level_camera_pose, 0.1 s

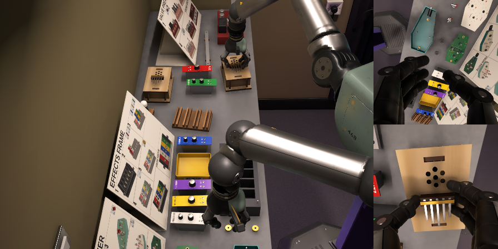R 139 1218 1444, 1 100 6, 100 -2 10, 51, tips 0 -33 145, 23 26 146, 0 36 147, -23 29 146. L 39 976 535, 0 100 0, -97 0 -25, 22, tips 0 21 145, 23 -19 147, 0 -19 147, -23 -19 147. Base. Camera 1304, -5 74 67, 100 6 0
R535804611501600506600498510051t500500500i500500500m500500500r500500500 L510744384500600500403500475022t500500500i500500500m500500500r500500500 B500500500

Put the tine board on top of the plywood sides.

R535805611501600506600498510037t500509498m500490498r500498500 Lt500500499
